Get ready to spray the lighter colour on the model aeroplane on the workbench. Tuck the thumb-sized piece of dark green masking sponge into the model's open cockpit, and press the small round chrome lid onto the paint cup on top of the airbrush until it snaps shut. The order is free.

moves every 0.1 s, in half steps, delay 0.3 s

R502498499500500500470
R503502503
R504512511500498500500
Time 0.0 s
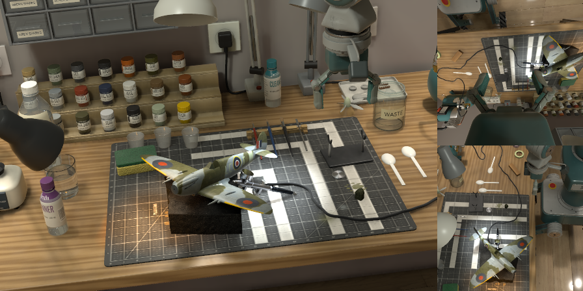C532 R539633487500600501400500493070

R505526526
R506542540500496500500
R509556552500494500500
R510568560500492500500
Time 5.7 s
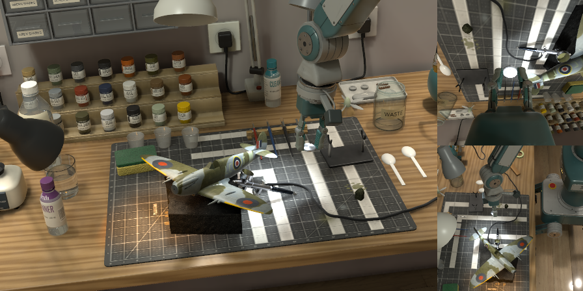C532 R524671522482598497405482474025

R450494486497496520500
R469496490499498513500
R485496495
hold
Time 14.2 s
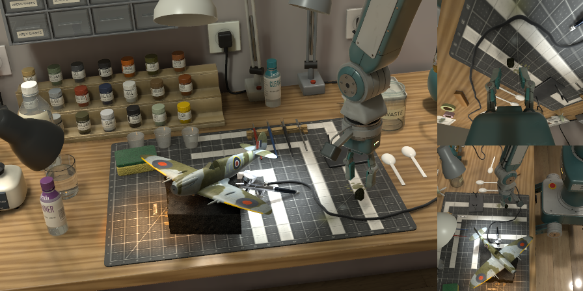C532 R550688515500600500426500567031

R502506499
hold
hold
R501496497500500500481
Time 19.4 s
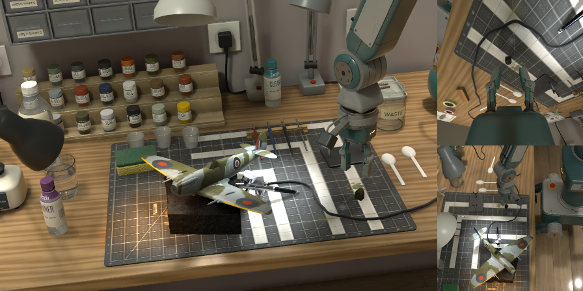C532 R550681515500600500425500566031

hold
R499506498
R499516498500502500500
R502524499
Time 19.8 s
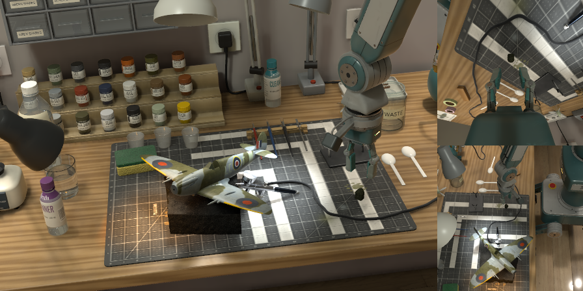C532 R551681515500600500425500566031

R502530499501504502500
R502528499
R500524500
R502518499
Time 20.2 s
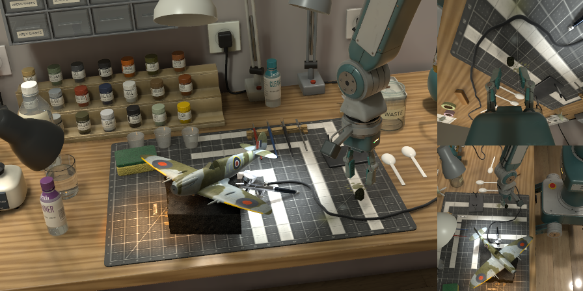C532 R551687515500600500426500567031

R501514497
R501506497500500500500
hold
R502496499
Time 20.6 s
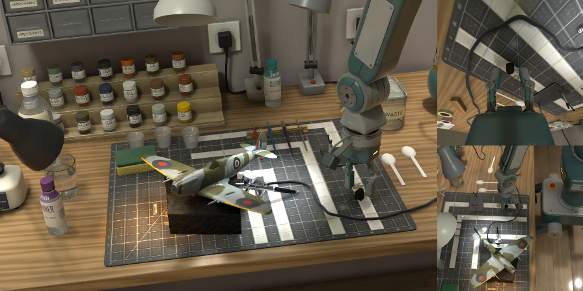C532 R551692515500600500426500568031

R502498499500500500481
hold
hold
hold
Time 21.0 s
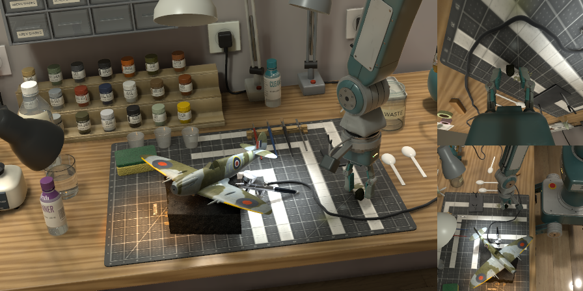C532 R550692515500600500426500567029

hold
hold
hold
hold
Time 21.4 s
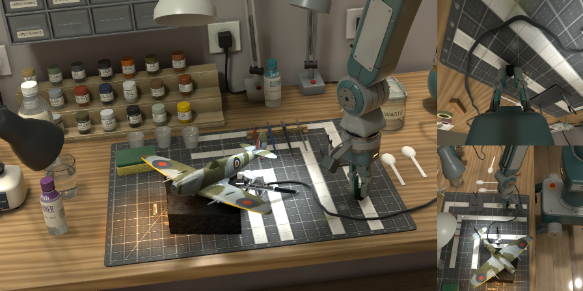C532 R550692515500600500426500568012

hold
hold
hold
hold
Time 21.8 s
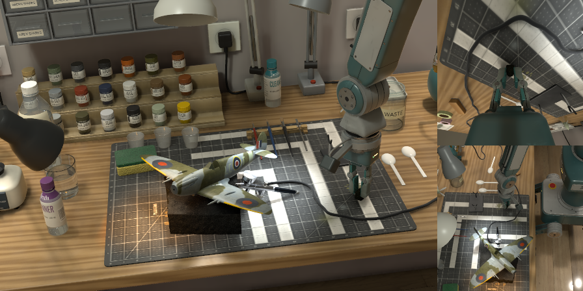C532 R550692515500600500426500568012

hold
hold
hold
hold
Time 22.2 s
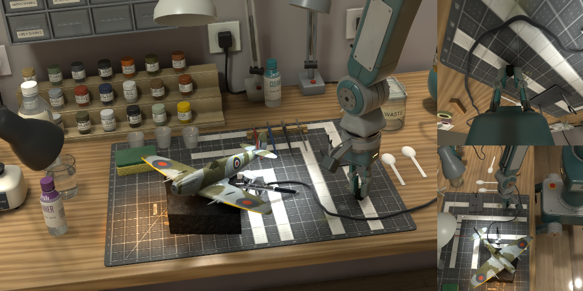C532 R550692515500600500426500568012

hold
hold
hold
hold
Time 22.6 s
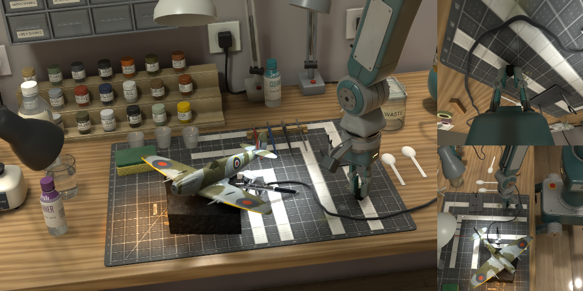C532 R550692515500600500426500568012

hold
hold
hold
hold
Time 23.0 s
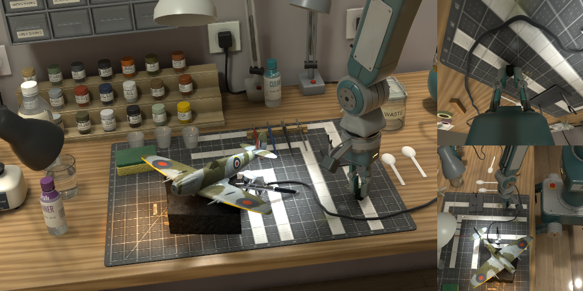C532 R550692515500600500426500568012

hold
hold
hold
hold
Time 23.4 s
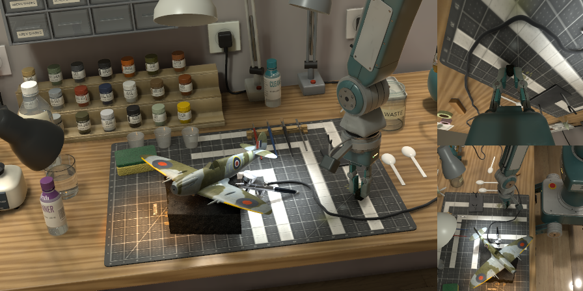C532 R550692515500600500426500568012

hold
hold
hold
hold
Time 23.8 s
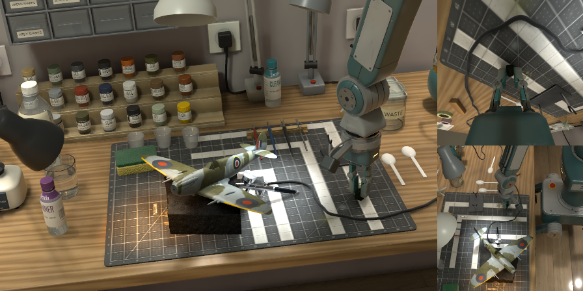C532 R550692515500600500426500568012

hold
hold
hold
hold
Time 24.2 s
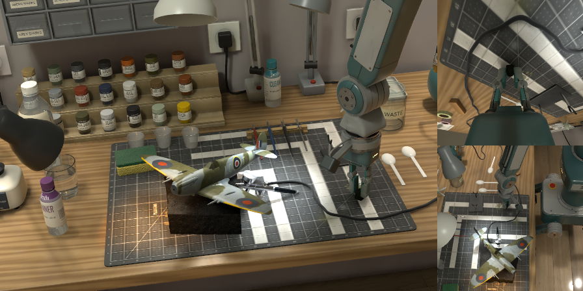C532 R550692515500600500426500568012

hold
hold
hold
hold
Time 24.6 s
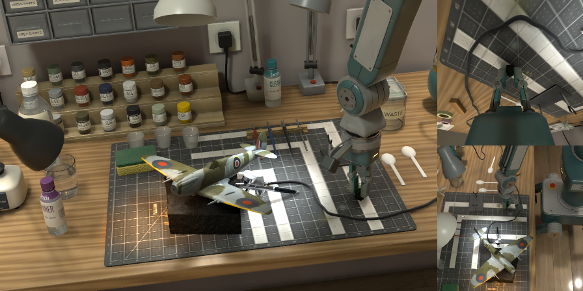C532 R550692515500600500426500568012

hold
hold
hold
hold
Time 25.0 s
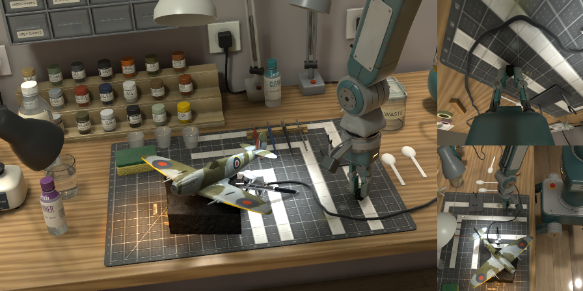C532 R550692515500600500426500568012

hold
hold
hold
hold
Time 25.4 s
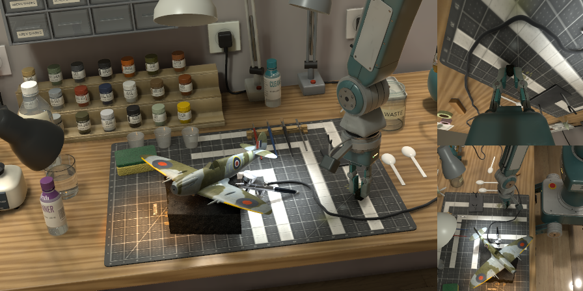C532 R550692515500600500426500568012

hold
hold
hold
hold
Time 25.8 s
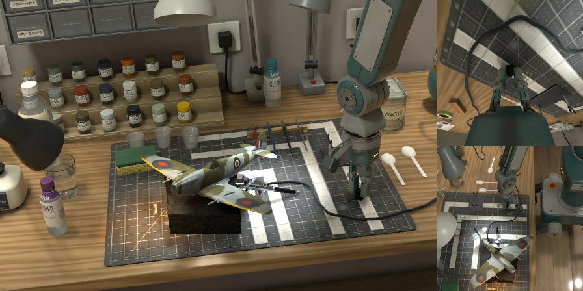C532 R550692515500600500426500568012

R502488499
R502480499
R502472499
R501468497
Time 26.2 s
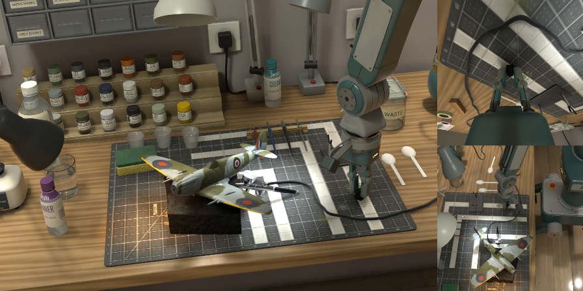C532 R550692515500600500426500568012

R501470497
R502478499
R500486500
hold
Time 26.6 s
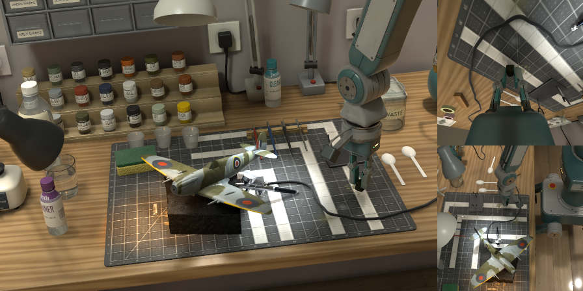C532 R551686515500600500426500568012

hold
hold
R496488500
R487476500
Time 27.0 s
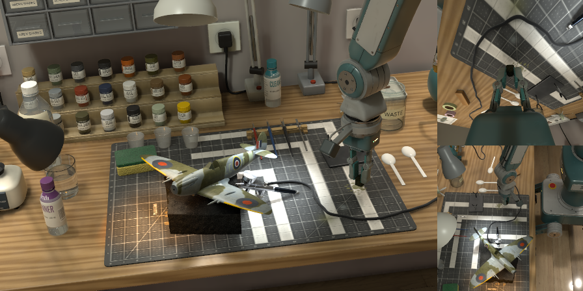C532 R550685515500600500426500568012

R477462500
R466448500
R453436500
R442430500
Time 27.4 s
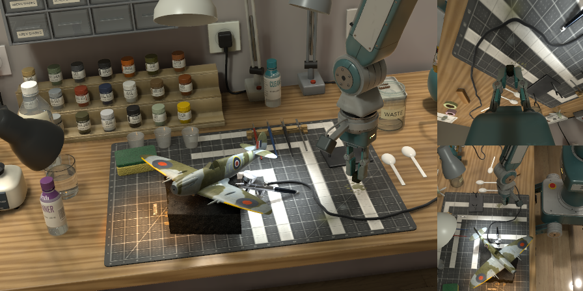C532 R547680515500600500426500568012

R430436500497500503500
R420448502495498504500
R412464503493498505500
R407474502492500507500
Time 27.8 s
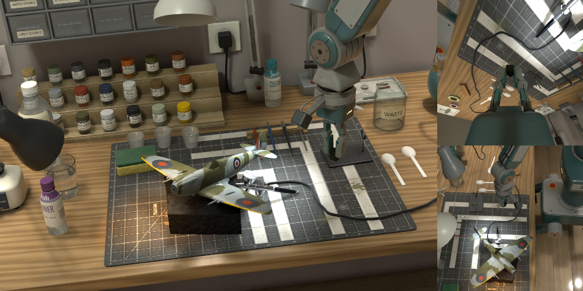C532 R535667515499600499426500568012

R406484500493500509500
R406490500493498509500
R406492500492498507500
R409492502492498507500
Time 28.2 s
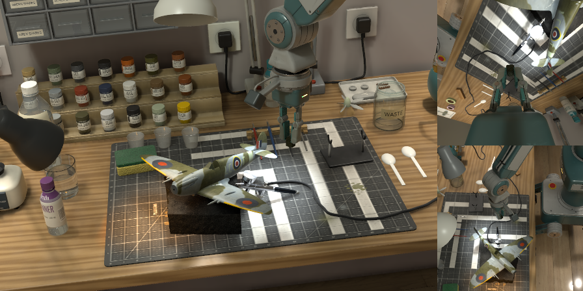C532 R514661516495600494426500567012

R419494500493500509500
R434494501495500508500
R453494500
R472496500497500503500
